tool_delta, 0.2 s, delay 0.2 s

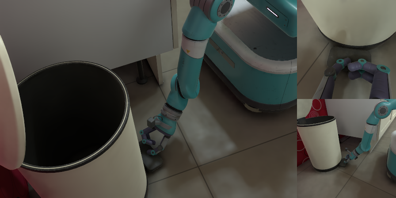R -87 934 547, -51 67 -53, -72 0 69, 0, tips 0 3 120, 10 9 91, -10 9 91. Camera 962, -8 78 63, 100 10 0

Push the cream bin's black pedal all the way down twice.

R501502495500498500506t500486508i500500500m500500500
